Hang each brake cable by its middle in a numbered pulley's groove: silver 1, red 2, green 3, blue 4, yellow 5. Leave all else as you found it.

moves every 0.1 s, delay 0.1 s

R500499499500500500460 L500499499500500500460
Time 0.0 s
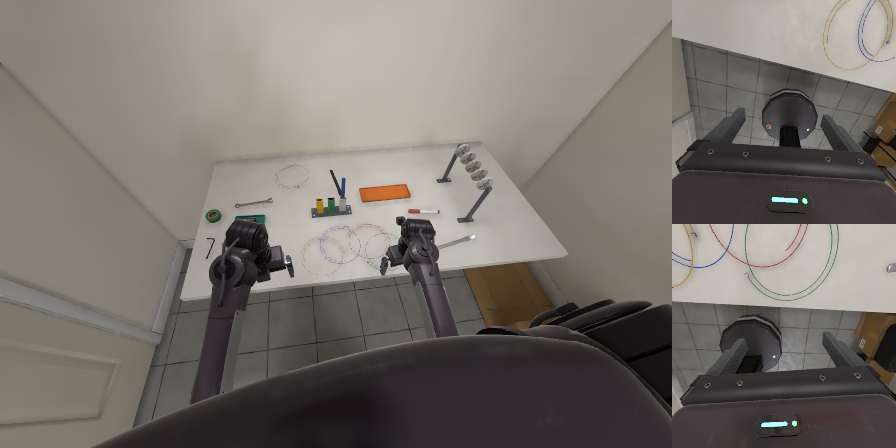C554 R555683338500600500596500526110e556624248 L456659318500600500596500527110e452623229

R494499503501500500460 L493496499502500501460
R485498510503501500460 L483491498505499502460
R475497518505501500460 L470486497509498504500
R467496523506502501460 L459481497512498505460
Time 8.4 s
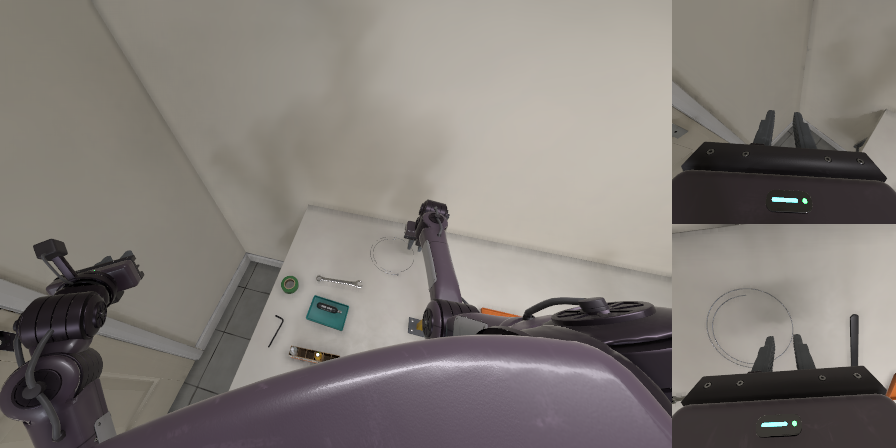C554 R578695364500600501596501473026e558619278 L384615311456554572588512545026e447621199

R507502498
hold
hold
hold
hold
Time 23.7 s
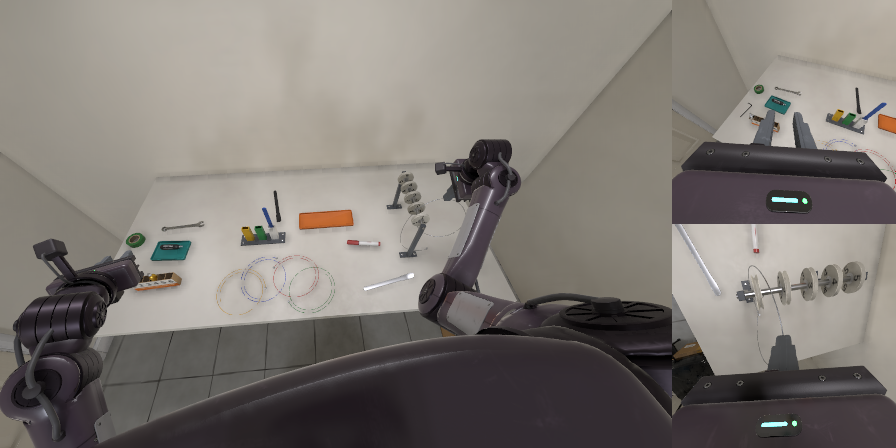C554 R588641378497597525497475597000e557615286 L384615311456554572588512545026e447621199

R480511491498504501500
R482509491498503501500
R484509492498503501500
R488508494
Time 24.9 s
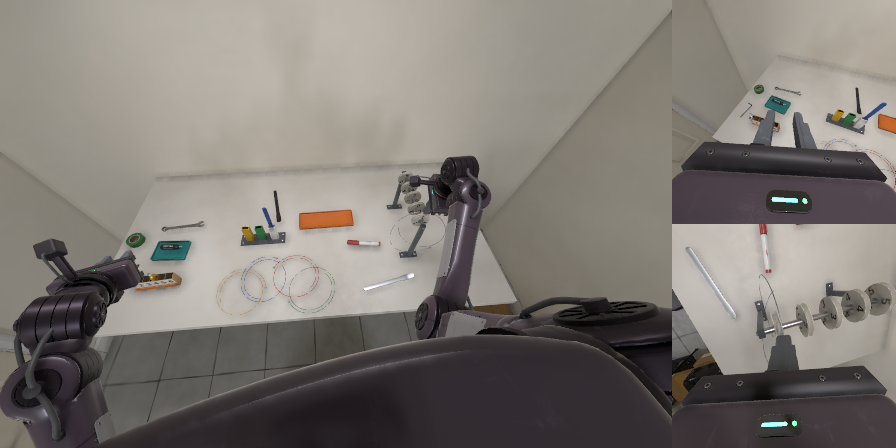C554 R575650373498598521505479598000e554619278 L384615311456554572588512545026e447621199

R500500498
R500502498
R500504498500499500500
R500504498
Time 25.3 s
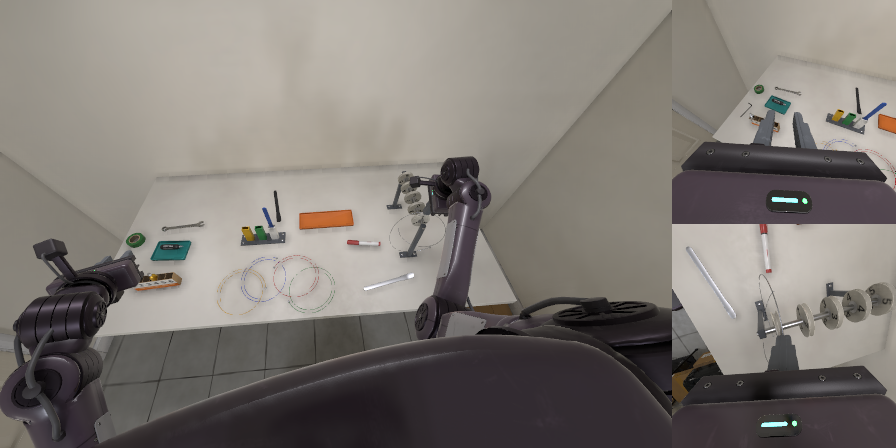C554 R575651373498598521505479598000e555619278 L384615311456554572588512545026e447621199

R500503498500499500500
hold
hold
hold
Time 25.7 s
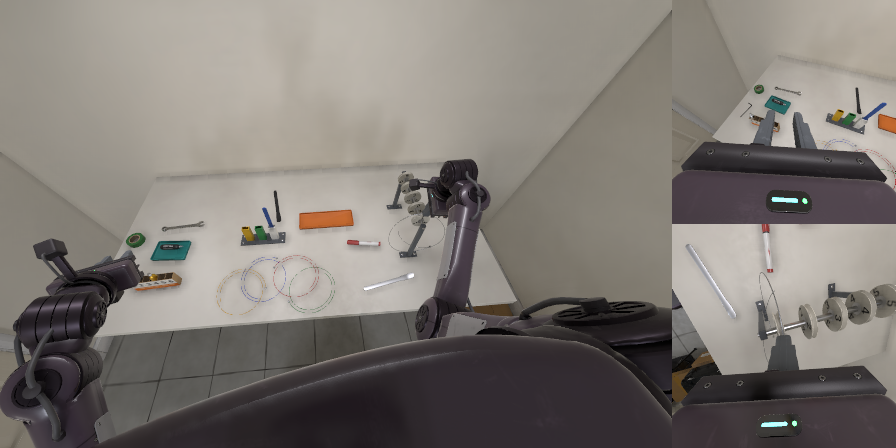C554 R575652372498598521503479598000e555619277 L384615311456554572588512545026e447621199

R499499499500500499510
R499499499500499499507
R500496499
R500491499
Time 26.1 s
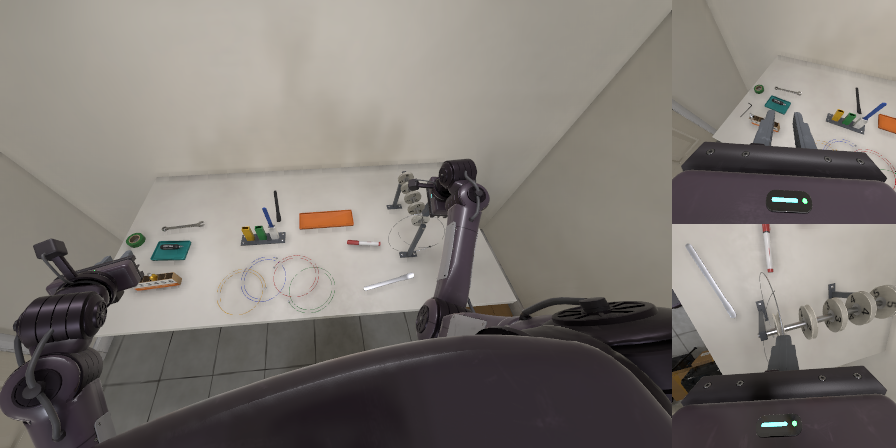C554 R575652372498598521502479598000e555619277 L384615311456554572588512545026e447621199

R500485499502499500500
R500481498505497499522
R500478497508495499500
R500479497510494499500
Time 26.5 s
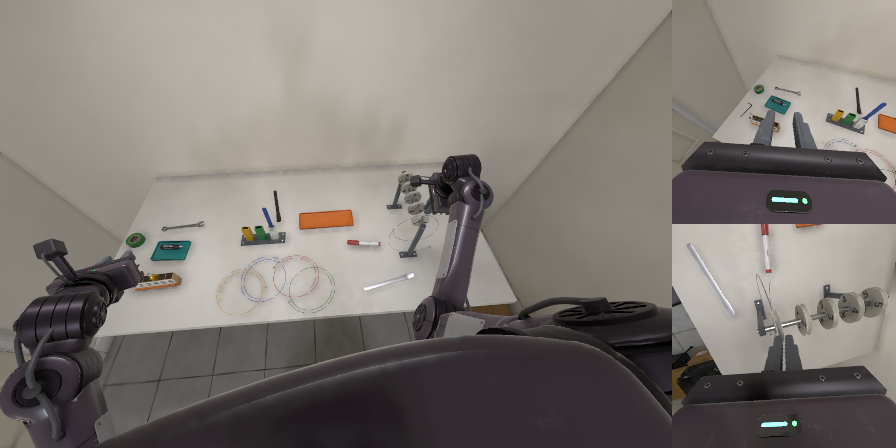C554 R575646372498597526499474597004e552619276 L384615311456554572588512545026e447621199

R500483498509495499500
R500488498507496499500
hold
R500498499501499500500
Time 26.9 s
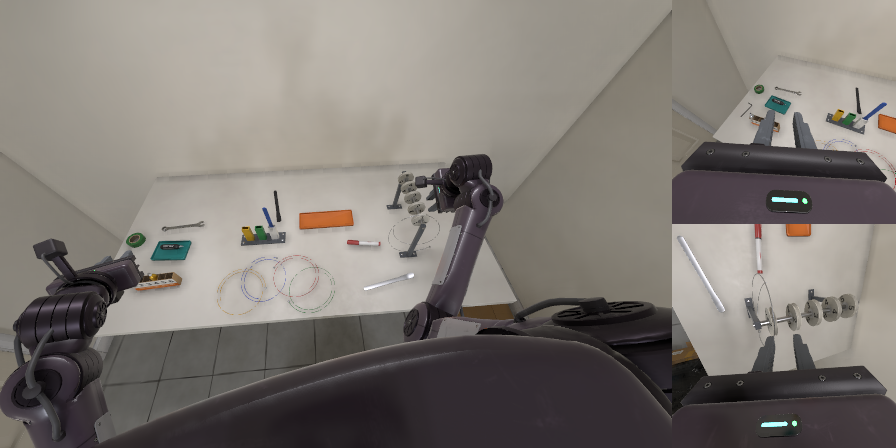C554 R575639372497593536492463593026e548620274 L384615311456554572588512545026e447621199

hold
hold
hold
hold
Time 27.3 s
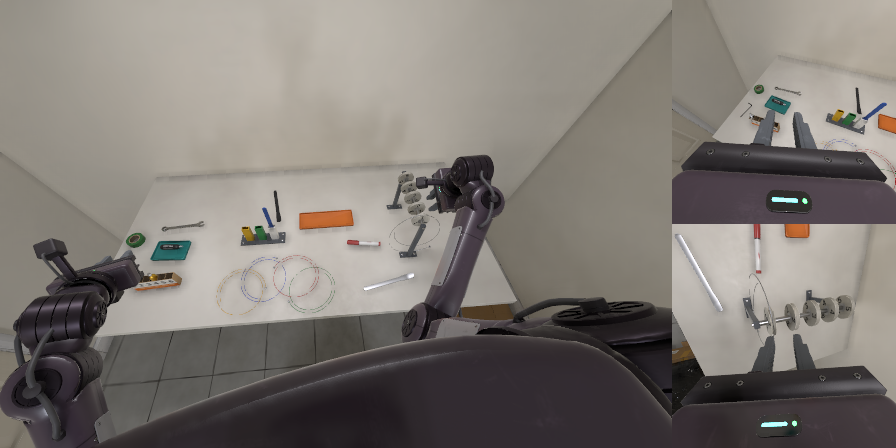C554 R575639372497593537491463592026e548620274 L384615311456554572588512545026e447621199

hold
hold
hold
hold
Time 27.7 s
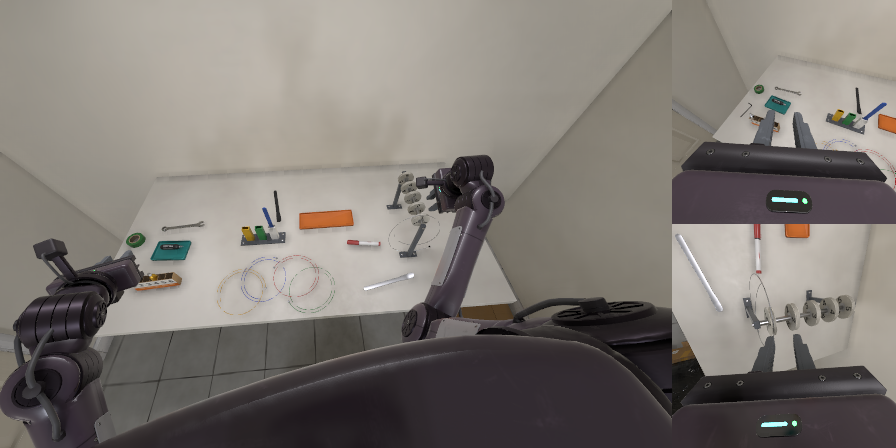C554 R575639372497593537491463592026e548620274 L384615311456554572588512545026e447621199

hold
hold
hold
R490506496498494498500 L495510500499500497500
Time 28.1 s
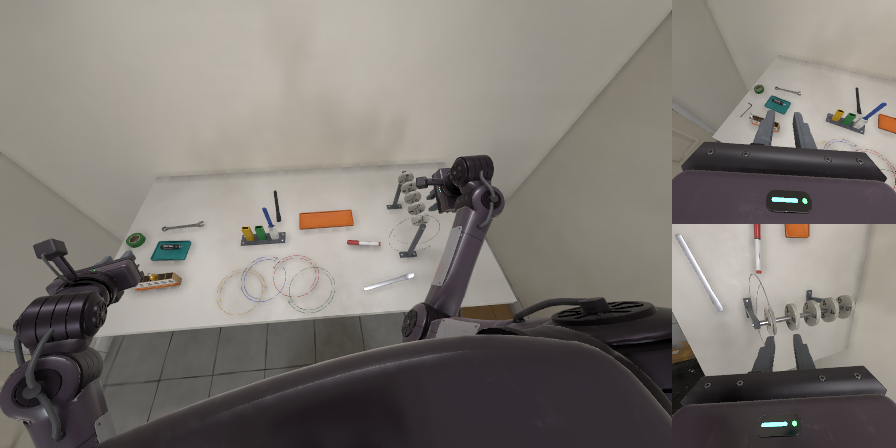C554 R575639372497593537491463592026e548620274 L384615311456554572588512545026e447621199

R479514492497487495500 L490522502498500493500
R467521489495481493500 L491532505495500489500
R458526487494476492500 L497538505492498485500
R452530486493472491500 L508541505488495482500
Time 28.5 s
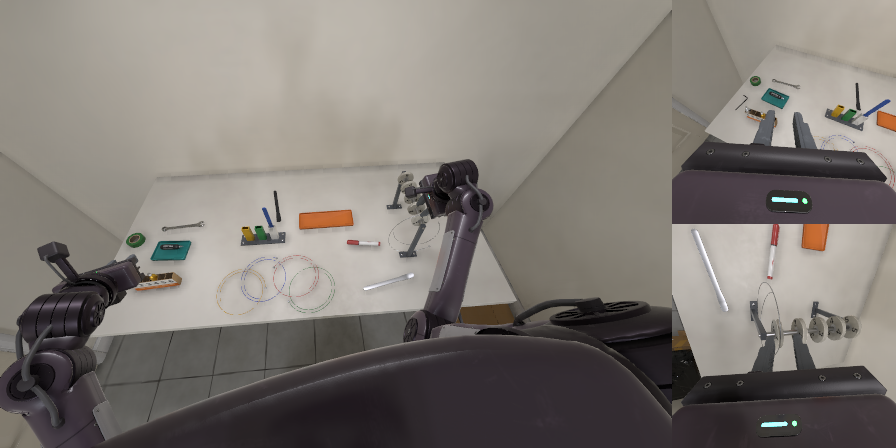C554 R564646369497595531468470590026e549621269 L381626313463562569589503545026e449623211

R450532484493469492500 L520541504484492481500
R450532483492468493500 L532539504481490481500
R450532483492469494500 L539537502479488481500
R451533482493469495500 L541536502479486483500
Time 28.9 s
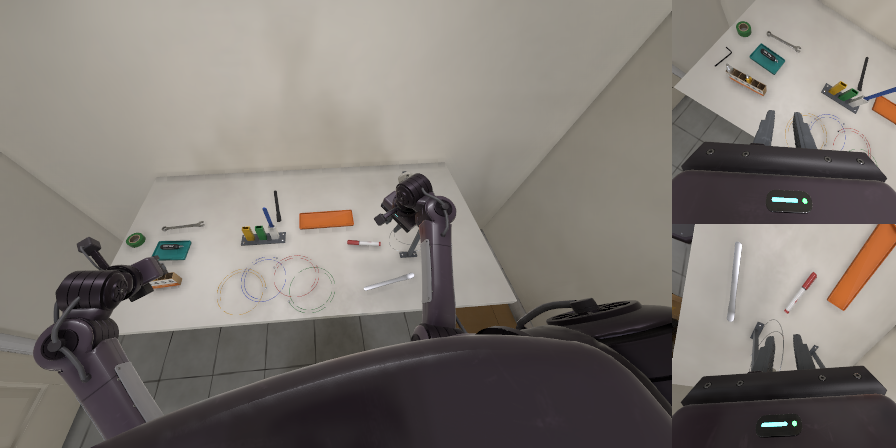C554 R545659362498598520432484572026e551622266 L389642315475583550583491555026e451624220

R452534481494469496500 L541536503480486485500
R452535479494470497500 L541537504483488488500
R453535478495470498500 L543536505486490491500
R455534478496470498500 L545535505491491494500
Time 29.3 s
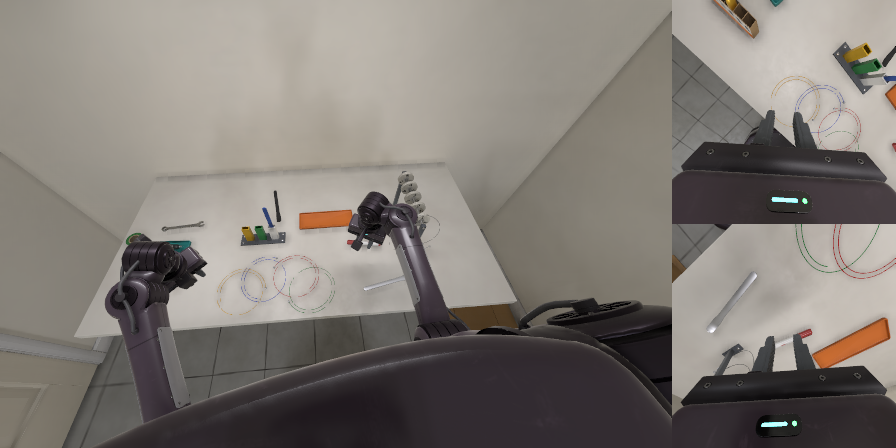C554 R523674354499600509406496534026e554622269 L407659317490597520568492573026e447624226

R456533477496471498500 L546535506495492496500
R460530478496474499500 L546535506496493496500
R466525482497478500500e492494515 L546535507496494497500
R475517488498484500500 L546535508497494497500
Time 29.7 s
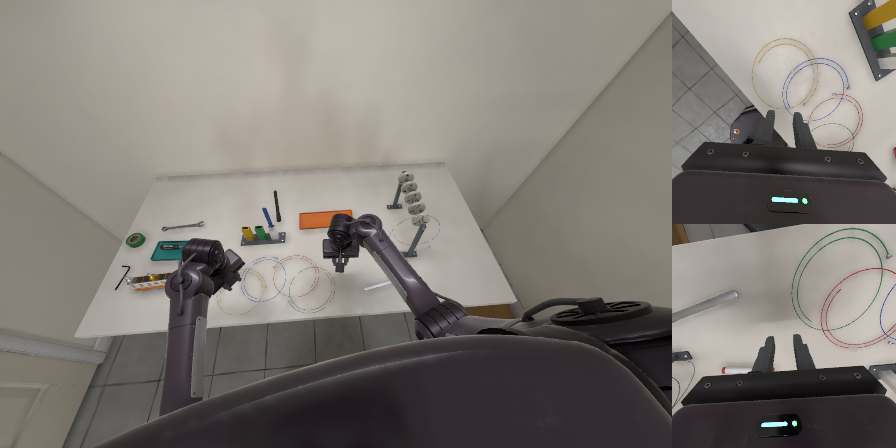C554 R504689344500600502400500491026e554619276 L427675321496600508557496582026e444624227

R484510492499490500500 L544534507497494497500
R493504496500495501500 L540529506497494498500
L534524505498495499500
L524517503499497499500
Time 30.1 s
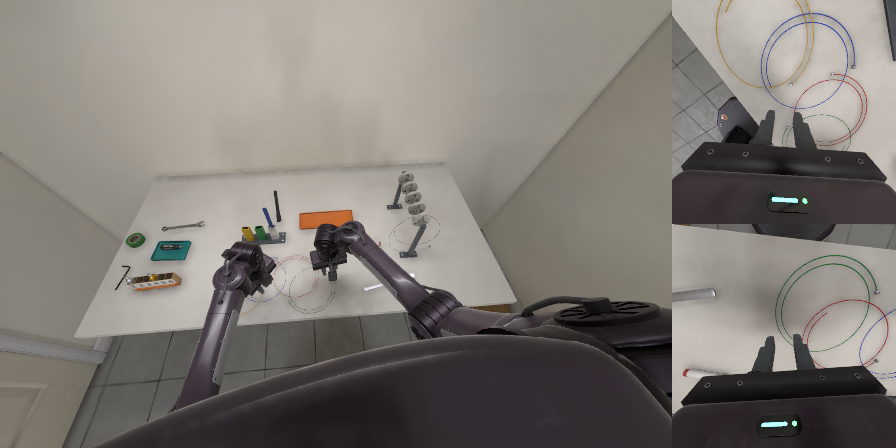C554 R497695340500600500404500473026e552618279 L446690324498600502549499587026e445623233

L515510502499498499500
L507504500500499499500
hold
hold
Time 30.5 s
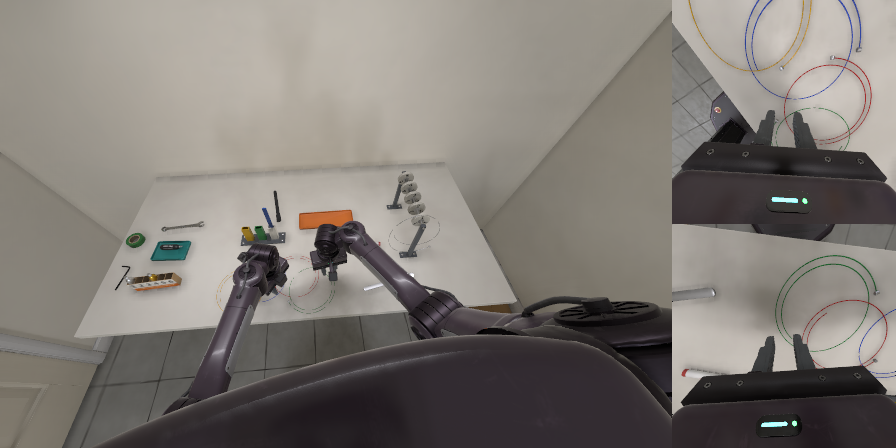C554 R496695340500600500404500473026e552618278 L454695325500600500546500589026e447622237

hold
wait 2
L500500500
hold
R500498499 L499499499
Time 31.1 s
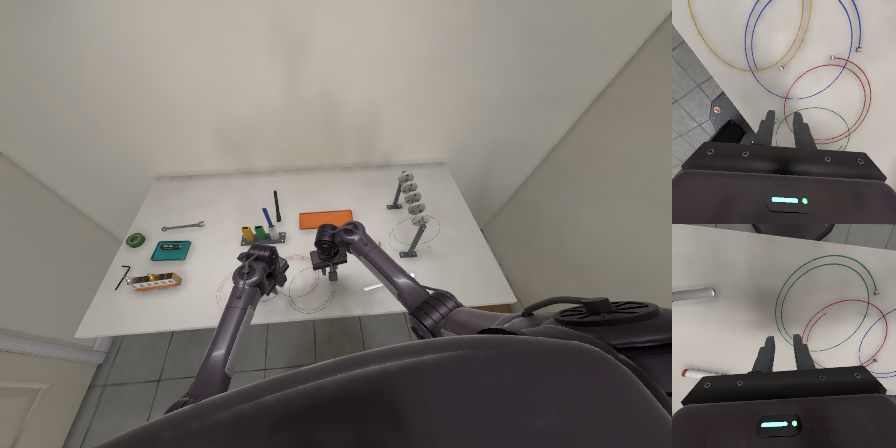C554 R496695341500600500404500473026e552618279 L454695326500600500546500589026e447622237

hold
R500499499
hold
L501504499500500500489
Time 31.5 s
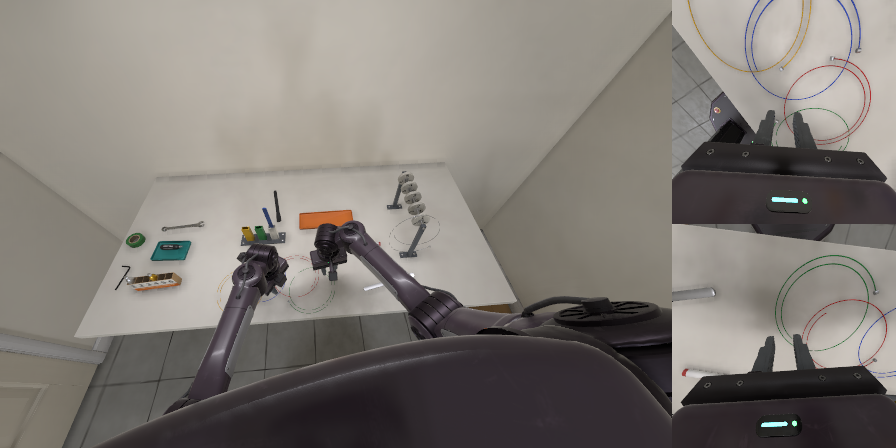C554 R496695341500600500404500473026e552618279 L453695326500600500546500589026e447622237

L502513499
L503520499
L503524498500499500500
L503524498e498498511
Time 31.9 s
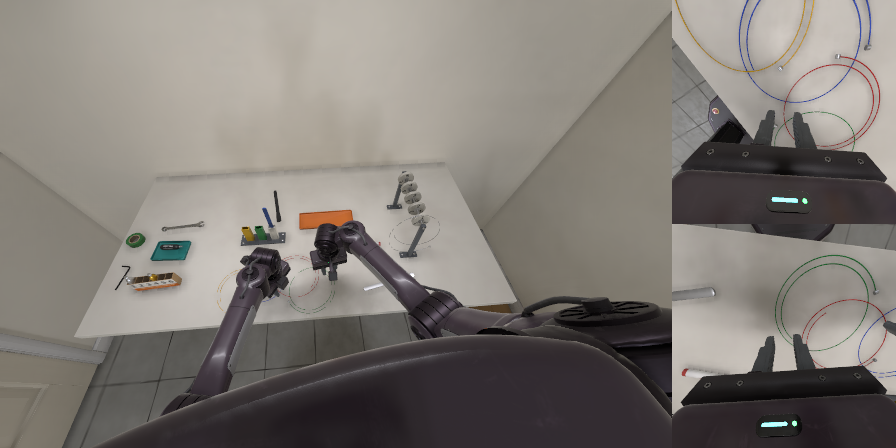C554 R496695341500600500404500473026e552618279 L454704325500600500545500589015e447622239

L502519498e497498510
L500512499
L500507499
L501503499
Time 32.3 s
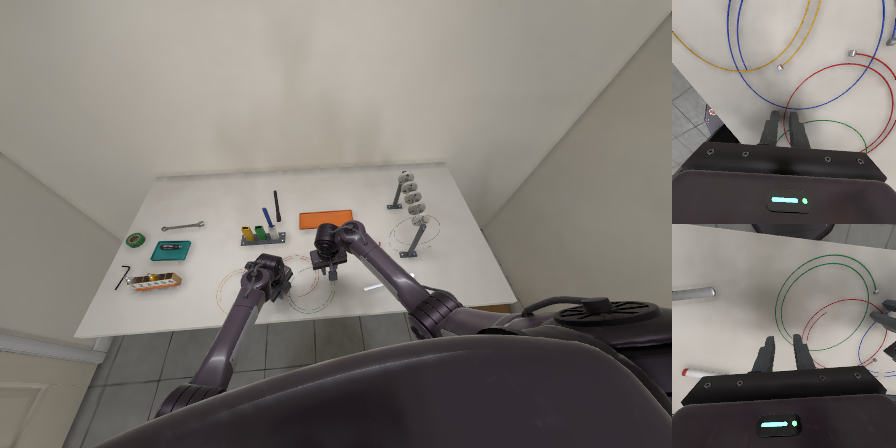C554 R496695341500600500404500473026e552618278 L455710325500600500545500589015e446621242

hold
L501502499500500500485
hold
hold
hold
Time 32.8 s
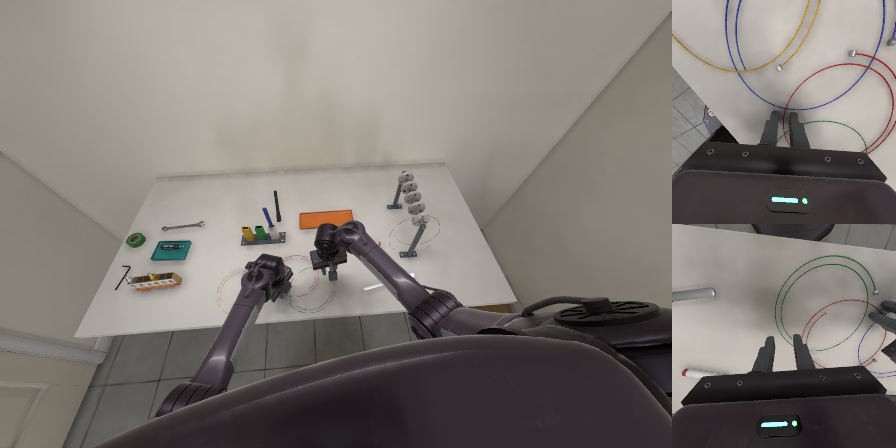C554 R496695341500600500404500473026e552618279 L455710326500600500545500589015e446621242

hold
hold
R501493499502501500500 L499498498499500501500
R502483500506502501500 L498492498499501504500
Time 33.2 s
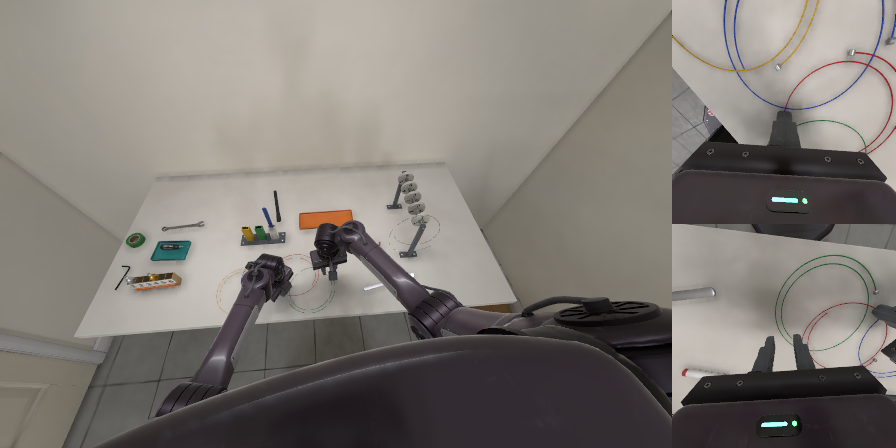C554 R496695341500600500404500474026e553619278 L455710326500600500545500589000e446621242

R507472501510506503500 L498484500499503507500
R514465503512512504500 L499479500498504509500
R522462506512518505500 L497475500498504511500
R529462509511524506500 L496472501497505512500
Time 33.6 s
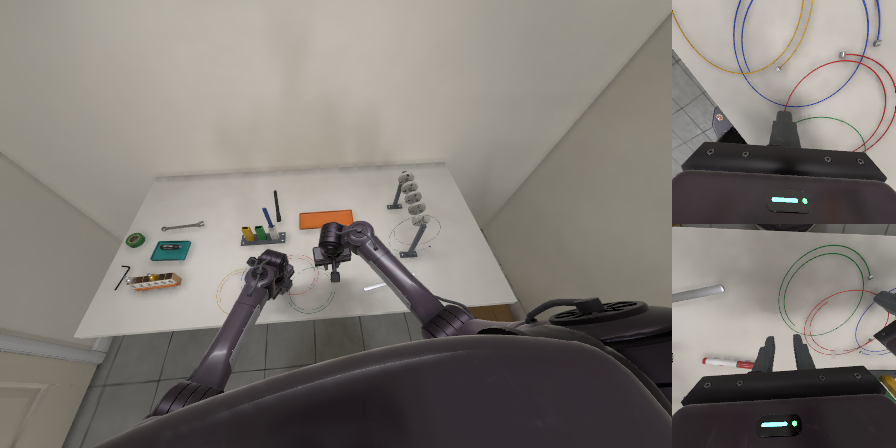C554 R500684342497599513401499483026e560621271 L455704326491600498548506587000e444621242

R533462510510527507500 L495468503497507513500
R534463512510529509500 L494464505497510513500
R535463512510530510500 L491461506498513513500
R535462512510529511500 L490459507499516513500
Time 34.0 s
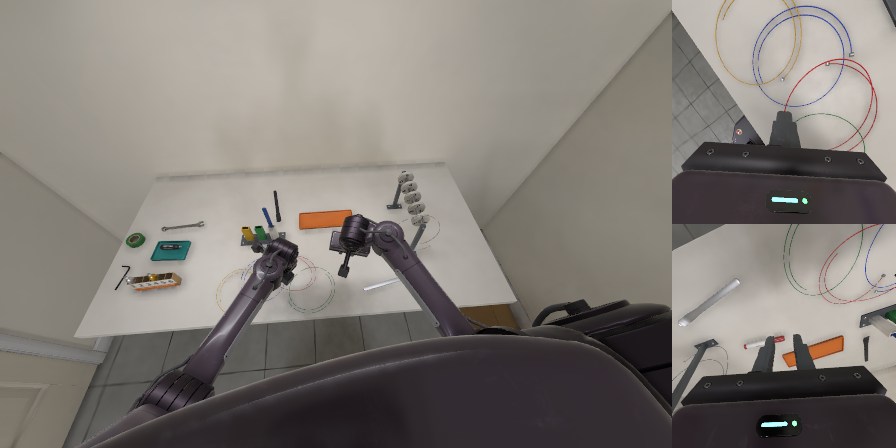C554 R515666347494594533405485526026e571622259 L452689328469595497557521579000e436618247

R534461513511528511500 L488458507499519512500
R533461513511528512500 L487457509499522512500
R533461513511527513500 L485457511499524512500
R533462512512526514500 L484456512499526513500
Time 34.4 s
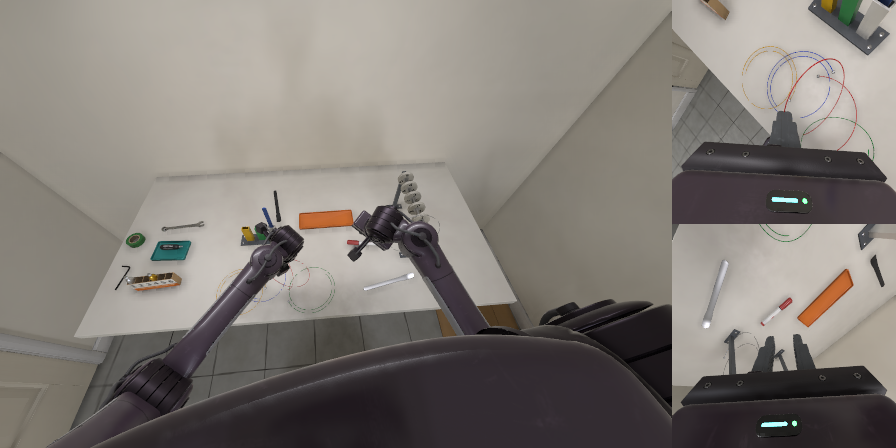C554 R528651353495588548424465556026e576621253 L447672331454589506571532562000e428616249

R532463511512525515500e513495485 L483455512498527513500
R532465509512525516500e511495484 L482454513498527513500
R532468507513524517500e511495483 L482454514498528513500
R531470505514522518500e509496481 L482454515498528513500
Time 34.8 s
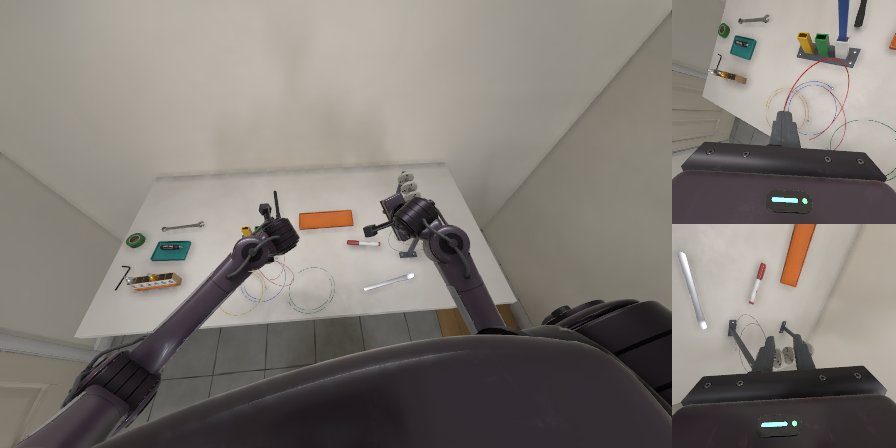C554 R544633358498575566467437570026e582619243 L439650338444578528583551525000e414609251

R531471504514521519500e499498479 L483454515498526512500
R531471504514520520500e485501479 L484455515499525511500
R529473503513518519500e475503482 L485460514500523509500
R525477502512515517500e472504488 L487465512500519508500
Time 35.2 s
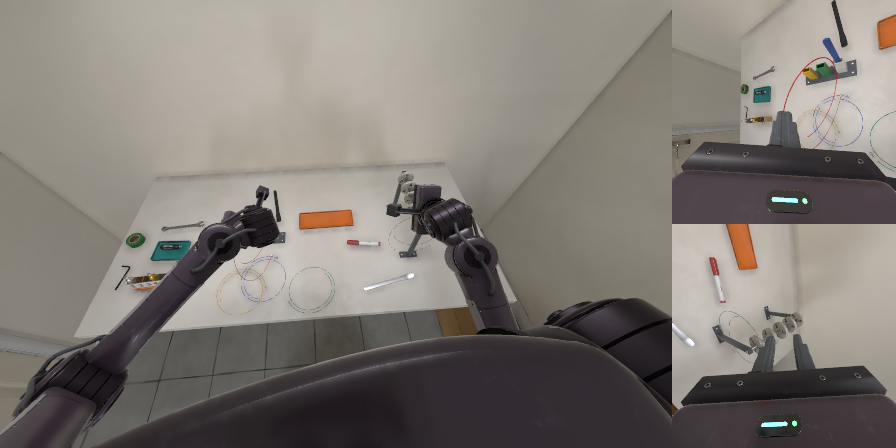C554 R558621361500560580509420560026e575619233 L432630345446568549575565491000e405604250

R520482502509511514500 L489471510500516506500
R514488501506507509500 L492476509501514504500
R508493501504504505500 L495482506501510503500
L496488503501506502500
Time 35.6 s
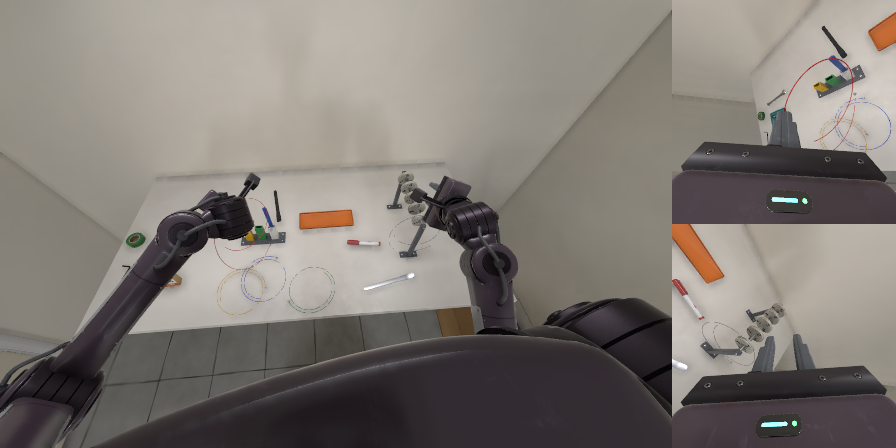C554 R565614362502551586531418548026e568621231 L428619350453564561566571476000e402602248

L498493501501504501500
hold
L500498499500500500500
hold
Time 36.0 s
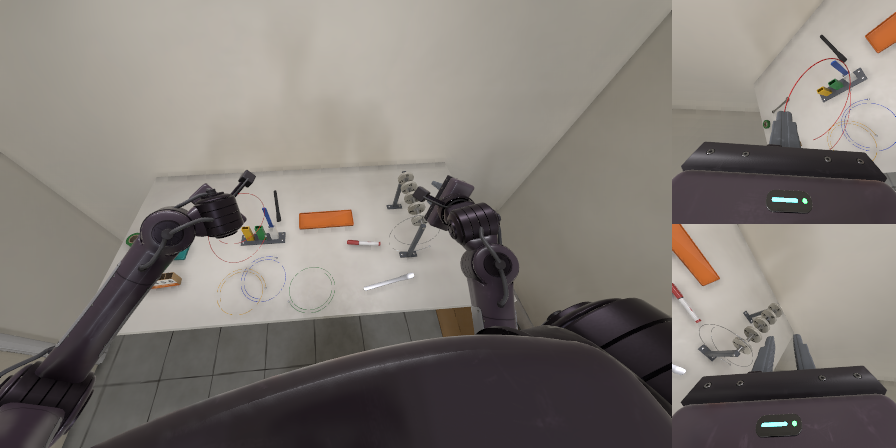C554 R566614362503550587533418546026e567621231 L427616351456563564563573472000e401602247

hold
hold
hold
hold
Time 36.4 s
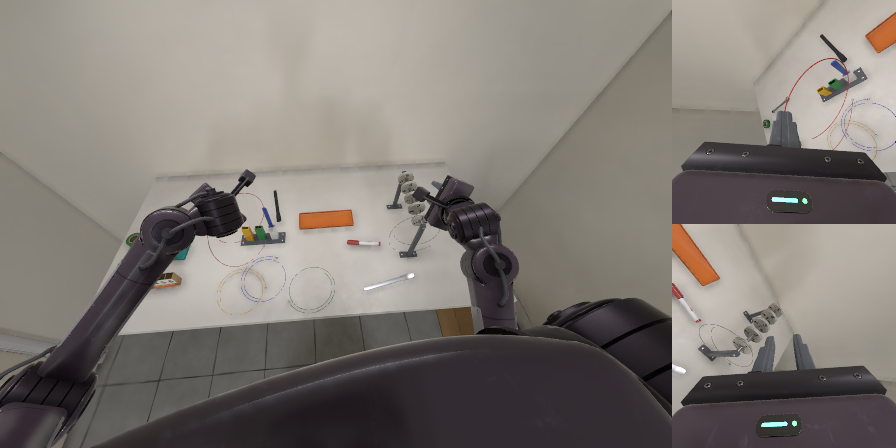C554 R566614362503550587533418546026e567621231 L427616351456563564563572472000e401602247

hold
hold
hold
hold
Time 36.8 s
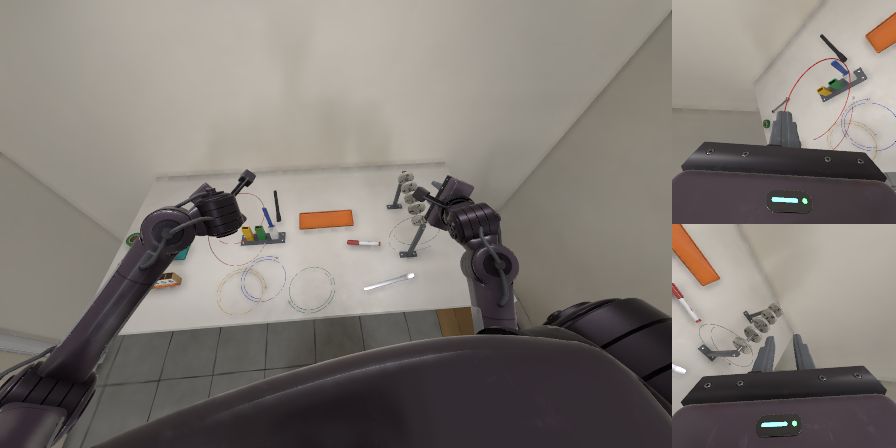C554 R566614362503550587533418546026e567621231 L427616351456563564563572472000e401602247

hold
hold
hold
hold
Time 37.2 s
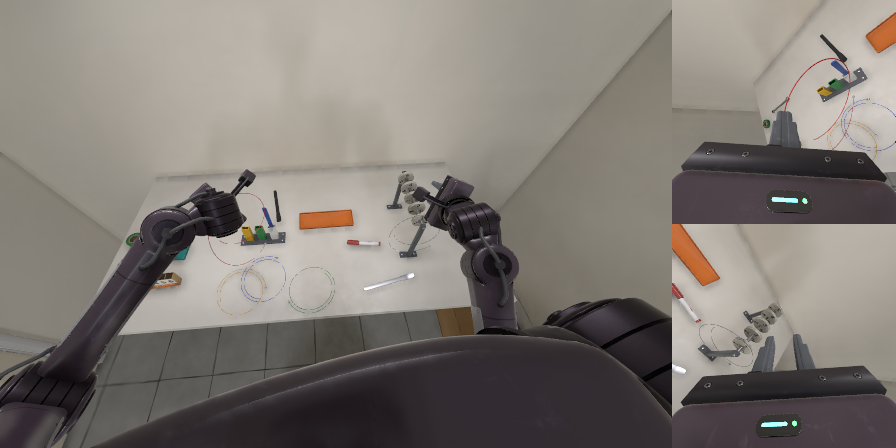C554 R566614362503550587533418546026e567621231 L427616351456563564563572472000e401602247

hold
hold
B500498499
B501491497
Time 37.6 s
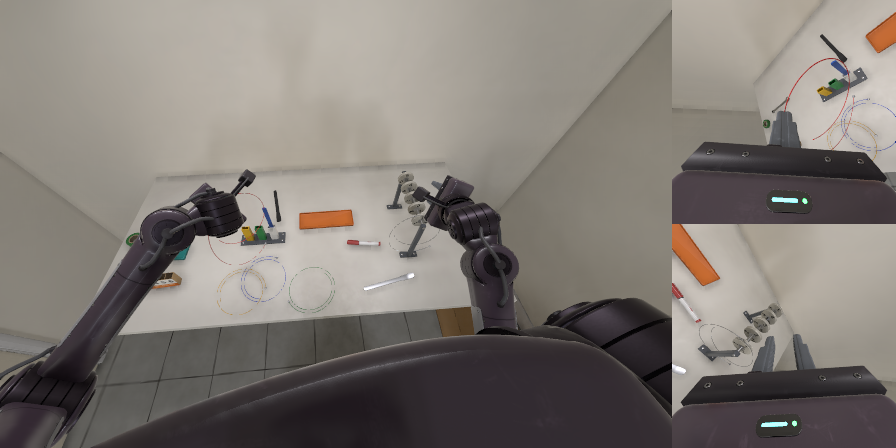C554 R566614362503550587533418546026e567621231 L427616351456563564563572472000e401602247

B502482493
B503472490
B503464486
B503456483
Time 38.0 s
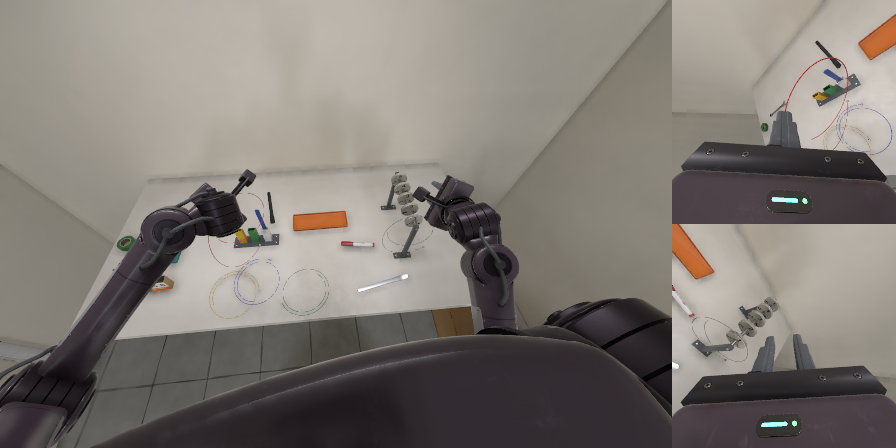C554 R567613363503549587533417546026e569621232 L428616351457563564563572472000e404602248

B504450481
L501499498 B505445480
B505442478
B504440477
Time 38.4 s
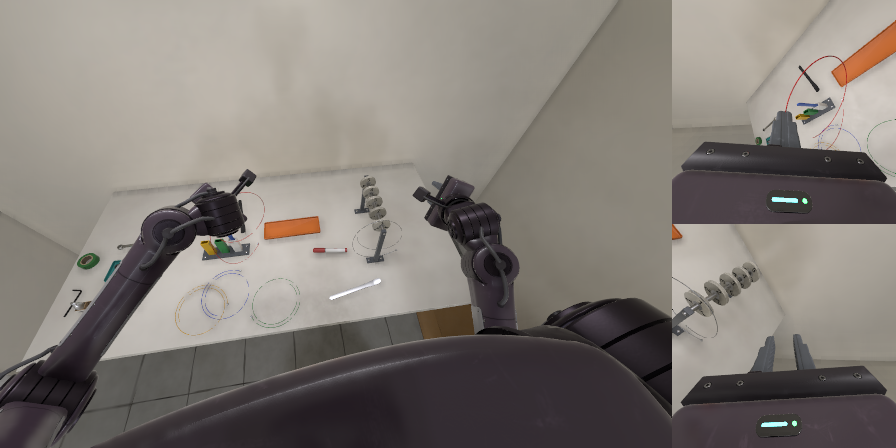C554 R566614362503550587533418546026e571621231 L427616351456563564563572472000e405602249

B504439477
B505441478
B505444478
B504448480
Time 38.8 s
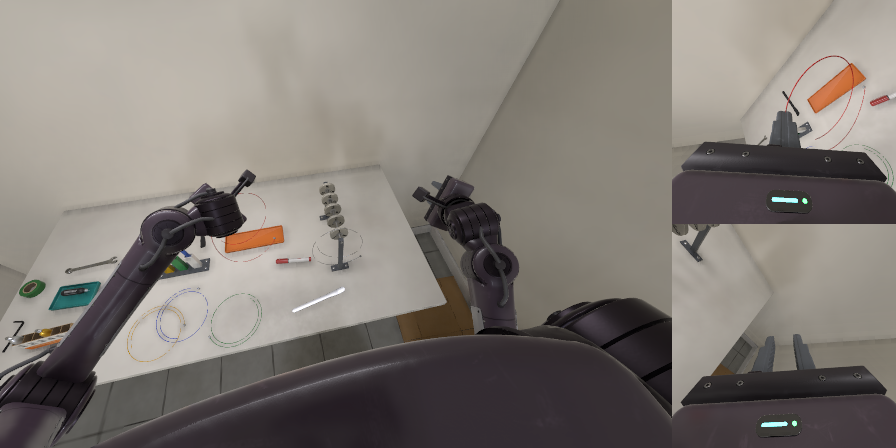C554 R565614362503550587533418546026e569620231 L427616351456563564563573472000e404602249

B503453482
B503460485
B503468488
B502476491
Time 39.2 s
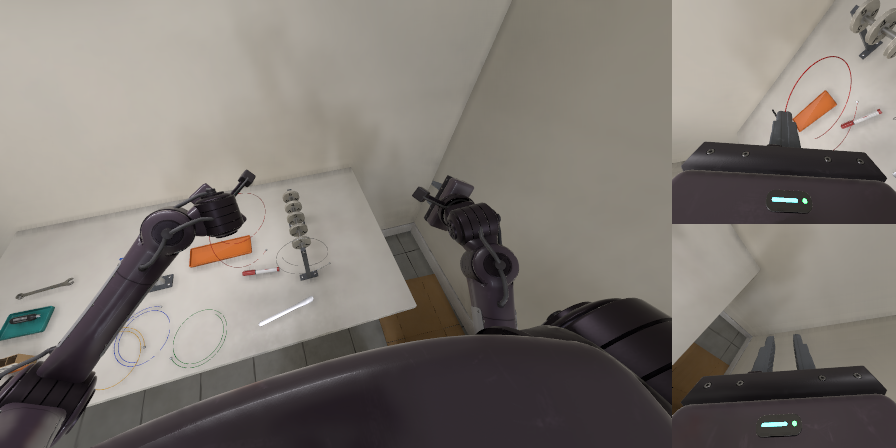C554 R565614362502550587533418546026e567620230 L427616350456563564563573472000e401602247

B501485494
hold
hold
B500500500
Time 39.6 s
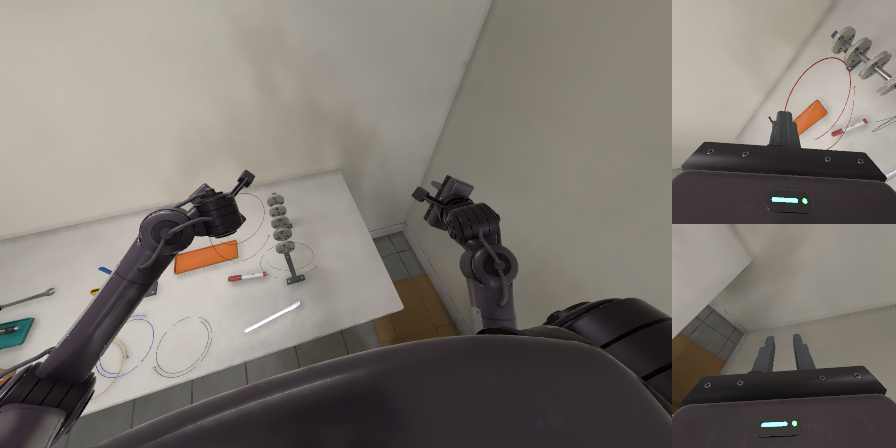C554 R565614362502550587533418546026e566620230 L426616350456563564563573472000e399602246

hold
hold
L504496501499504502500
L504492502497509504500
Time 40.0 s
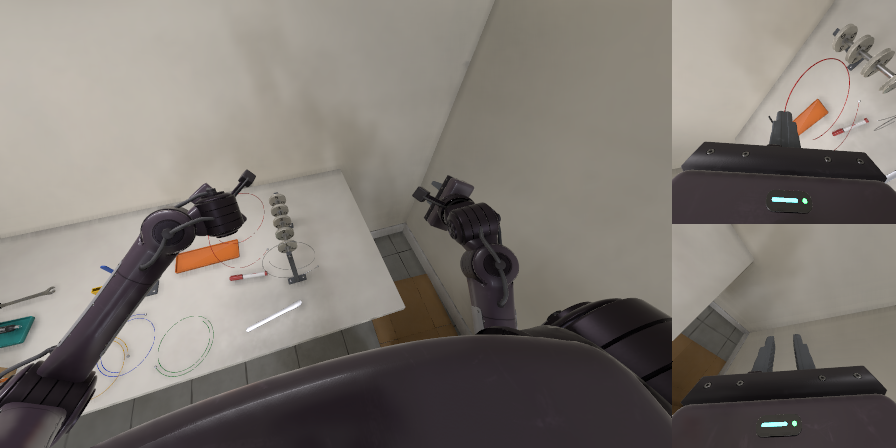C554 R566614362503550587533418546026e568621231 L427616351456563564563572472000e402602247

L503490502496512504500
L504489503496513505500
L504488503496514506500
L505487503495515507500
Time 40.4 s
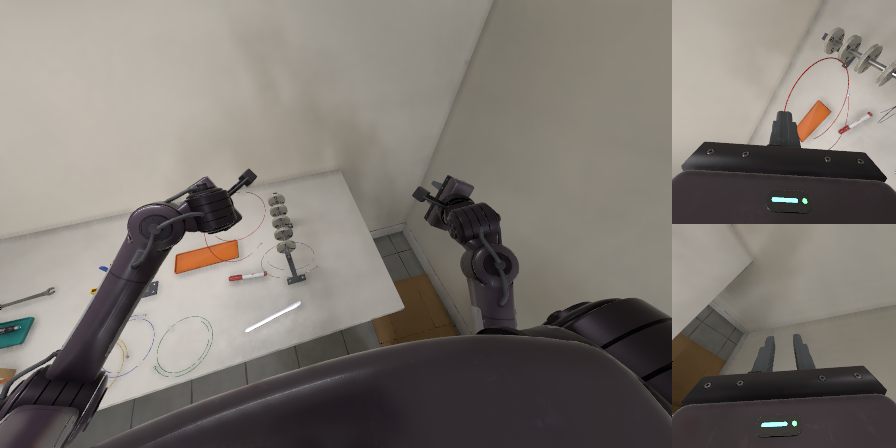C554 R566614362503550587533418546026e567621231 L429612352463564567552574458000e405605247

L506487503496515507500
L506487504497515507500
L505489503498513507500
L504490501498510506500
